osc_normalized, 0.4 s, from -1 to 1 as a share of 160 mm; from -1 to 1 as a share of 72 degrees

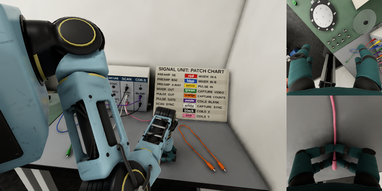R 63 -480 -9, 2 -3 -100, -75 -66 0, 0, tips 19 -5 108, 19 7 108, -19 12 107, -19 -11 107. L 547 108 361, 0 0 -100, 29 -96 0, 112, tips 19 66 131, 19 -66 131, -19 -66 131, -19 66 131. Base. Camera -256 -198 520, 76 -44 -48, -49 -87 3

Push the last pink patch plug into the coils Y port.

[-0.001, -0.005, 0.104, 0.000, 0.000, 0.000, 0.99, 0.000, 0.014, -0.015, 0.000, -0.023, -0.027, 0.000, -0.023, -0.024, 0.000, 0.024, -0.024, 0.001, -0.006, 0.000, 0.000, 0.000, 0.000, -1.00, 0.000, 0.000, 0.000, 0.000, 0.000, 0.000, 0.000, 0.000, 0.000, 0.000, 0.000, 0.000, 0.000, 0.000, 0.000]
